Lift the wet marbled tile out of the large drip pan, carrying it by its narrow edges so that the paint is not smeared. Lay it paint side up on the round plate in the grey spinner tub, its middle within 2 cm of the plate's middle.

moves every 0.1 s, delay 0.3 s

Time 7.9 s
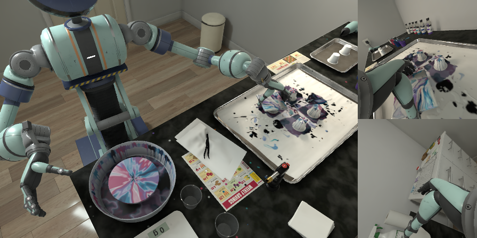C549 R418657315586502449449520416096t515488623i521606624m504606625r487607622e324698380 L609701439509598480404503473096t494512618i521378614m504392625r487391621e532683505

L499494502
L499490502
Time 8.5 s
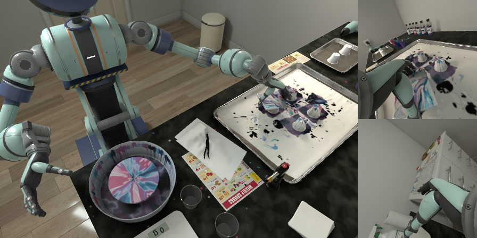C549 R418657315586502449449520416096t515488623i521606624m504606625r487607622e324698380 L609698439509598480404503473096t495512619i521378614m504392625r487391621e532683505

L499490502
L499493502
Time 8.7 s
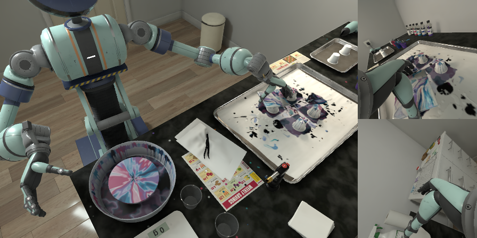C549 R418657315586502449449520416096t515488623i521606624m504606625r487607622e324698380 L609695439509598480404503473096t495512619i521378614m504392625r487391621e533681504

L499496502
hold
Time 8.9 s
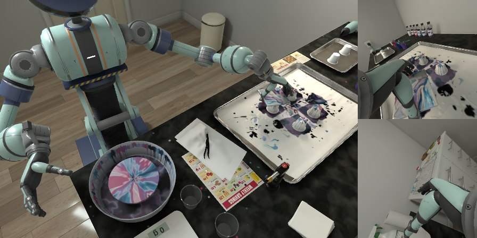C549 R418657315586502449449520416096t515488623i521606624m504606625r487607622e324698380 L609693439509598480404503473096t495512619i521378614m504392625r487391621e533680504

hold
L494495499501501500500
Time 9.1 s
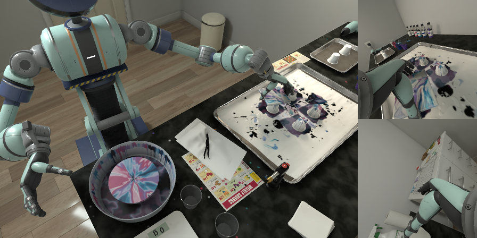C549 R418657315586502449449520416096t515488623i521606624m504606625r487607622e324698380 L609691439509598480404503473096t495512619i521378614m504392625r487391621e534680504

L488491495502503500500
L480489490502505499500
L473487486501507499500
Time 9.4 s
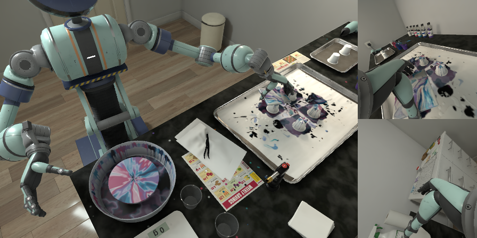C549 R418657315586502449449520416096t515488623i521606624m504606625r487607622e324698380 L609691439509598480404503473096t495512619i521378614m504392625r487391621e534679503

L466487483502509500500
L461487479502510500500e500501485
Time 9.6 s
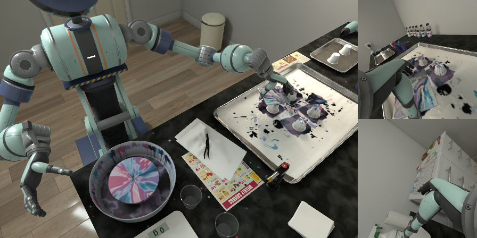C549 R418657315586502449449520416096t515488623i521606624m504606625r487607622e324698380 L607690438508598482403503475096t495512619i521378614m504392625r487391621e534679503

L457489476501511500500
L455490475500512500500
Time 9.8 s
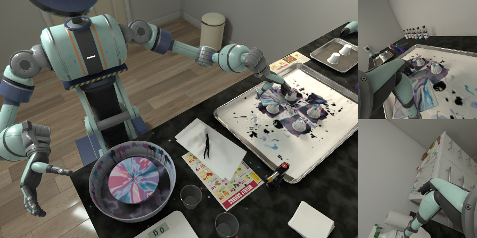C549 R418657315586502449449520416096t515488623i521606624m504606625r487607622e324698380 L602687434508598482402505480096t495512619i521378614m504392625r487391621e534680502

L454491475500513500500
L454491475500513500500
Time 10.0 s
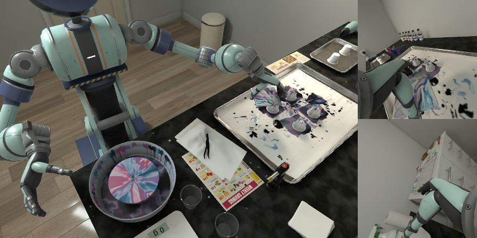C549 R418657315586502449449520416096t515488623i521606624m504606625r487607622e324698380 L593685429507598483401505488096t495512619i521378614m504392625r487391621e534680501

L454493474500512501500
L453494474500512501500
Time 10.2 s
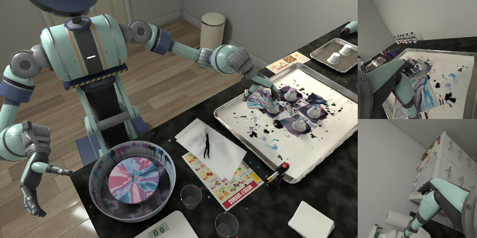C549 R418657315586502449449520416096t515488623i521606624m504606625r487607622e324698380 L584683423506598483400505496096t495512619i521378614m504392625r487391621e533681499

L454495474500512500500e495504472
L454495474499513500500e494503470
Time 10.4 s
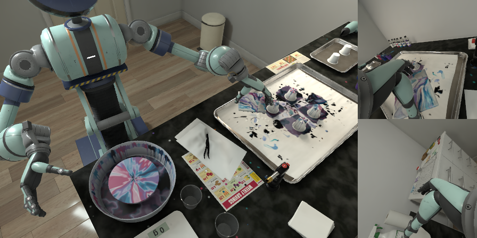C549 R418657315586502449449520416096t515488623i521606624m504606625r487607622e324698380 L574681418505598483400506506096t495512619i521378614m504392625r487391621e533682495

L454495474499513501500e494502470
L454496474500512501500e498494475
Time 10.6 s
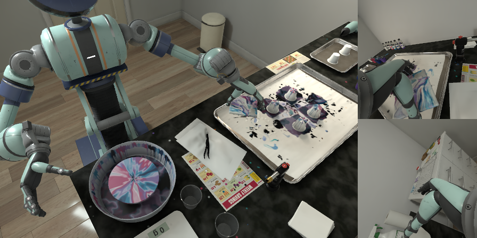C549 R418657315586502449449520416096t515488623i521606624m504606625r487607622e324698380 L564680411503598482401505515096t495512619i521378614m504392625r487391621e532684490

L454496474500512500500e503484480
L454496475500512500500e505480481
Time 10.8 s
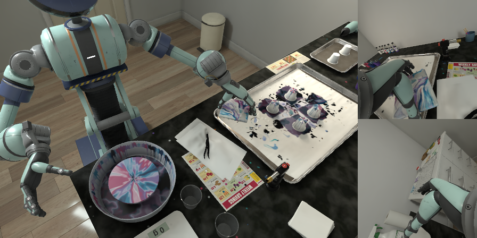C549 R418657315586502449449520416096t515488623i521606624m504606625r487607622e324698380 L554679405501598482403506524096t495512619i521378614m504392625r487391621e531684486

L454498475500512501500e503481478
L454498474500513501500e499484474
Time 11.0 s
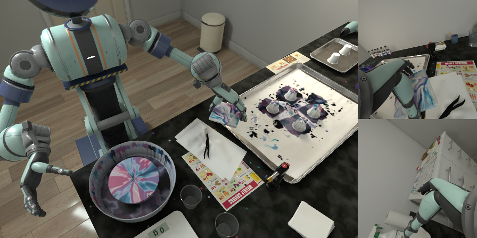C549 R418657315586502449449520416096t515488623i521606624m504606625r487607622e325698380 L544678399499598482406505533096t495512619i521378614m504392625r487391621e531683481

R499499501 L454498474500513500500e495488471
L454498473499512500500e489495466
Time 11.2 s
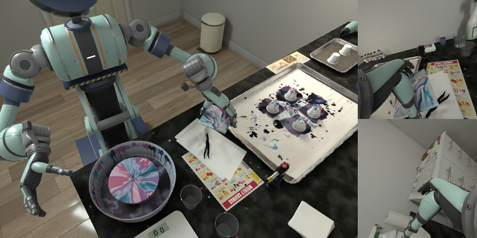C549 R418657315586502449449520416096t515488623i521606624m504606625r487607622e324698380 L534678393498598482409506542096t495512619i521378614m504392625r487391621e532679478

L454499474499512501500e484503465
L453500474500512501500e481503464
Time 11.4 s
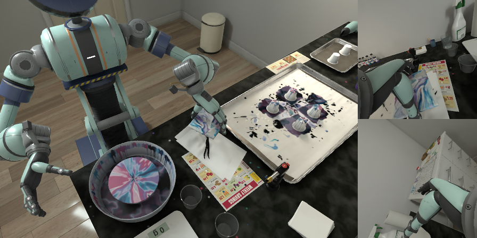C549 R418657315586502449449520416096t515488623i521606624m504606625r487607622e325698380 L524678387496598483414505550096t495512619i521378614m504392625r487391621e533675473

L453500474500512500500
L454500473500513500500
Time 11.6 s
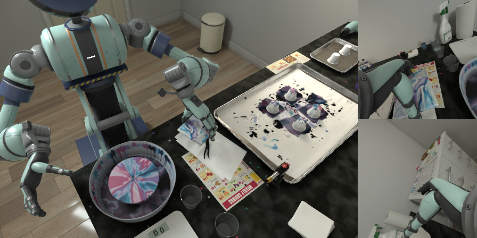C549 R418657315586502449449520416096t515488623i521606624m504606625r487607622e324698380 L514678381495598483419506558096t495512619i521378614m504392625r487391621e531673467

L454501474500513500500
L454501474499512500500
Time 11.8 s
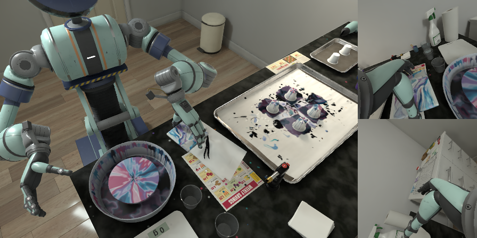C549 R418657315586502449449520416096t515488623i521606624m504606625r487607622e324698380 L504678375492598484424505565096t495512619i521378614m504392625r487391621e527674459

L454502474499512500500
L455503475500512500500e476498473
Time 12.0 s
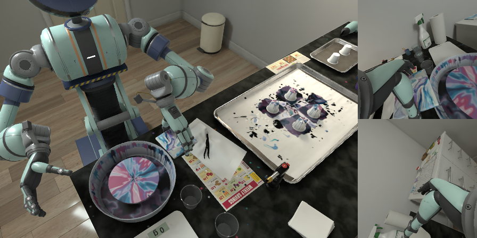C549 R418657315586502449449520416096t515488623i521606624m504606625r487607622e324698380 L494678368491598485431505572096t495512619i521378614m504392625r487391621e523674452

L457504476500511500500e477497476
L462503478499510500500
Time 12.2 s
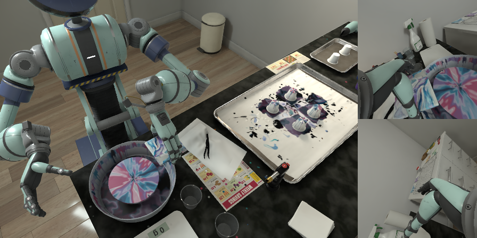C549 R418657315586502449449520416096t515488623i521606624m504606625r487607622e324698380 L484679362489598485438505578096t495512619i521378614m504392625r487391621e518674445

L469503483499508500500
L475503487500507500500
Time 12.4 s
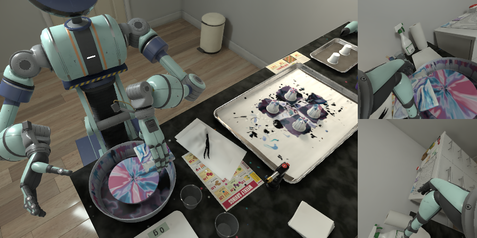C549 R418657315586502449449520416096t515488623i521606624m504606625r487607622e324698380 L475680356488598487445505584096t495512619i521378614m504392625r487391621e513673439

L482503491500505500500
L487502494499503500500
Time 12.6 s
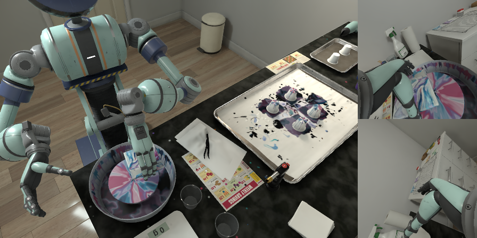C549 R418657315586502449449520416096t515488623i521606624m504606625r487607622e324698380 L466681351487598488452505588096t495512619i521378614m504392625r487391621e508673434

L492501497499502500500
L495500499
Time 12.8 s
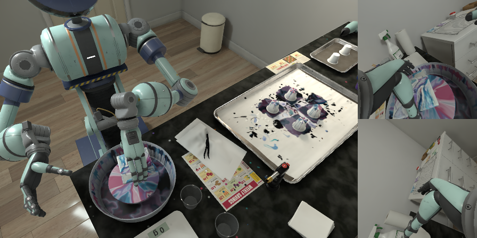C549 R418657315586502449449520416096t515488623i521606624m504606625r487607622e324698380 L461682348487598488457505590096t495512619i521378614m504392625r487391621e505673432

hold
hold
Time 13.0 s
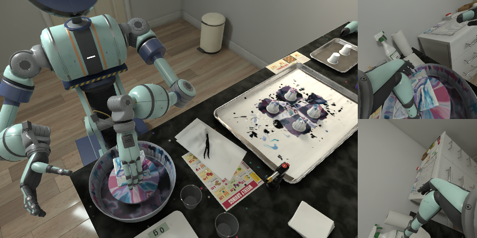C549 R418657315586502449449520416096t515488623i521606624m504606625r487607622e324698380 L458683346486598488459505591096t495512619i521378614m504392625r487391621e503673430

hold
hold
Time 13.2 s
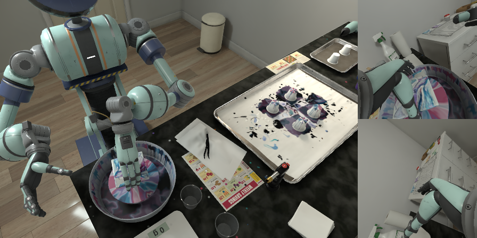C549 R418657315586502449449520416096t515488623i521606624m504606625r487607622e324698380 L457683345486598488460505591096t495512619i521378614m504392625r487391621e502673430

hold
L500498502
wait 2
L499498501
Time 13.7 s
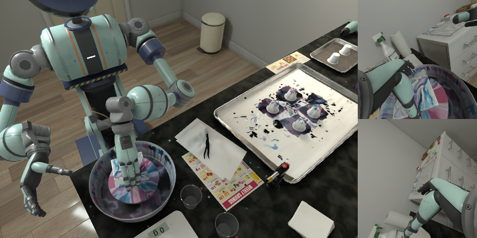C549 R418657315586502449449520416096t515488623i521606624m504606625r487607622e324698380 L457683345486598488460505591096t495512619i521378614m504392625r487391621e502673430

hold
L499500501
L500505502
L501512503501501500500
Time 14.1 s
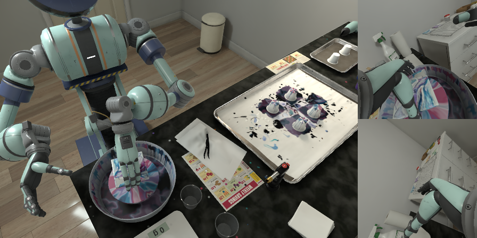C549 R418657315586502449449520416096t515488623i521606624m504606625r487607622e324698380 L457683345486598488460505591096t495512619i521378614m504392625r487391621e502673430

L501519503
L500523503501501501500
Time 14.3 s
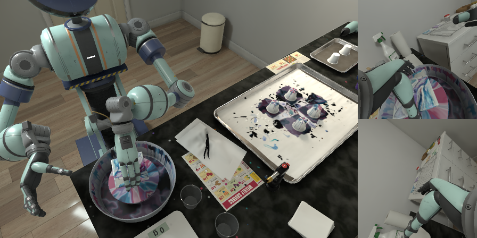C549 R418657315586502449449520416096t515488623i521606624m504606625r487607622e324698380 L457683345486598488460505591096t495512619i521378614m504392625r487391621e502673430

L499521502
L500517502500500500500
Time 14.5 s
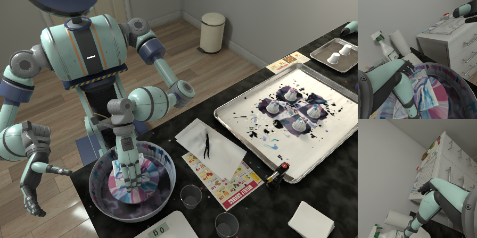C549 R418657315586502449449520416096t515488623i521606624m504606625r487607622e324698380 L457687346486598489461505592096t495512619i521378614m504392625r487391621e503675431

L500511502
L500507502
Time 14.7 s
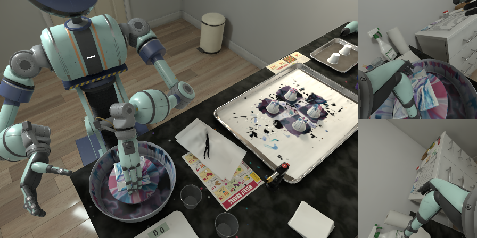C549 R418657315586502449449520416096t515488623i521606624m504606625r487607622e324698380 L457692346485598490461504592096t495512619i521378614m504392625r487391621e503678433

L499504501
L499503501
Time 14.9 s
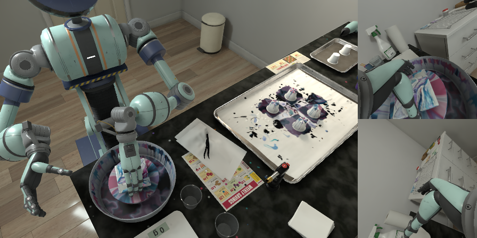C549 R418657315586502449449520416096t515488623i521606624m504606625r487607622e324698380 L457696346485598490461504592096t495512619i521378614m504392625r487391621e503680434

hold
hold
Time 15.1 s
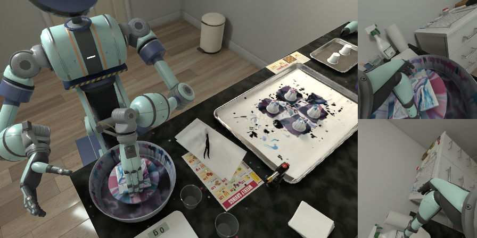C549 R418657315586502449449520416096t515488623i521606624m504606625r487607622e324698380 L458697346485598490461504592096t495512619i521378614m504392625r487391621e503681434

hold
L499500502
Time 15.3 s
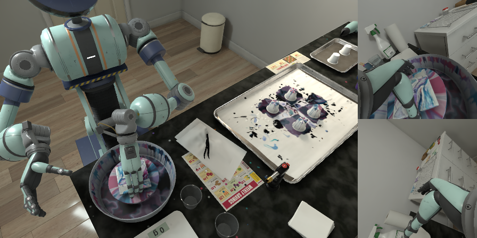C549 R418657315586502449449520416096t515488623i521606624m504606625r487607622e324698380 L457698346485598490461504592096t495512619i521378614m504392625r487391621e503682435

L499501502
hold
L500500501
hold
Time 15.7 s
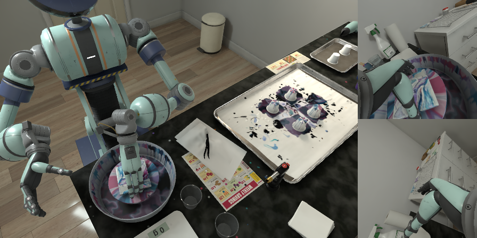C549 R418657315586502449449520416096t515488623i521606624m504606625r487607622e324698380 L457698346485598490461504592096t495512619i521378614m504392625r487391621e503682435

hold
Lt499504498m500492498r499492497
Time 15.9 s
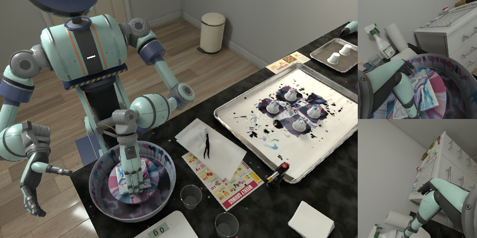C549 R418657315586502449449520416096t515488623i521606624m504606625r487607622e324698380 L457698346485598490461504592096t495512619i521378614m504392625r487391621e503682435

Lt500509497m500490497r499490496
Lt502510497m500490497r499490496
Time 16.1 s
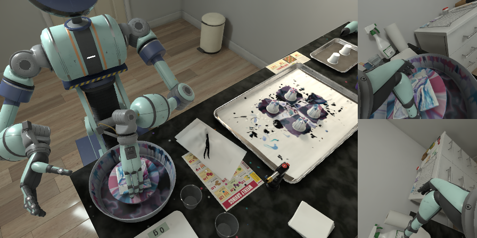C549 R418657315586502449449520416096t515488623i521606624m504606625r487607622e324698380 L457698346485598490461504592096t495512619i521378614m504392625r487391621e503682435

Lm500495499r500496498
Lt501503500m500499501r500501500
